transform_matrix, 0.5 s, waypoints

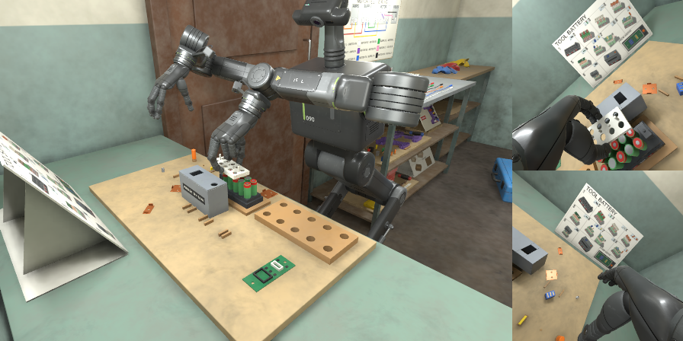R 488 -269 211, 0 0 -100, 100 0 0, 96, tips 15 -12 123, 21 106 124, 4 106 125, -13 107 122, -28 104 102. L 507 18 133, 1 -1 -100, -99 11 -1, 42, tips 15 -15 125, 23 -73 125, 6 -72 125, -10 -42 56, -22 -42 51. Base. Camera 952 608 468, -61 -67 -43, -74 68 -1
right matrix: -0.001 1.000 -0.002 0.488 1.000 0.001 0.000 -0.269 0.000 -0.002 -1.000 0.211; gripper: 0.096; thumb: 0.015 -0.012 0.123; index: 0.021 0.106 0.124; middle: 0.004 0.106 0.125; ring: -0.013 0.107 0.122; little: -0.028 0.104 0.102
left matrix: -0.114 -0.993 0.011 0.507 -0.993 0.114 -0.008 0.018 0.007 -0.011 -1.000 0.133; gripper: 0.042; thumb: 0.015 -0.015 0.125; index: 0.023 -0.073 0.125; middle: 0.006 -0.072 0.125; ring: -0.010 -0.042 0.056; little: -0.022 -0.042 0.051
base: 0.000 0.000 0.000

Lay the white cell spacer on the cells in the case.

right matrix: 0.000 1.000 -0.002 0.488 1.000 0.000 -0.001 -0.269 -0.001 -0.002 -1.000 0.211
left matrix: -0.001 -1.000 0.001 0.474 -1.000 0.001 0.002 0.021 -0.002 -0.001 -1.000 0.109; gripper: 0.028; thumb: 0.016 -0.031 0.122; index: 0.023 -0.066 0.124; middle: 0.006 -0.065 0.123; ring: -0.011 -0.042 0.056; little: -0.021 -0.041 0.051
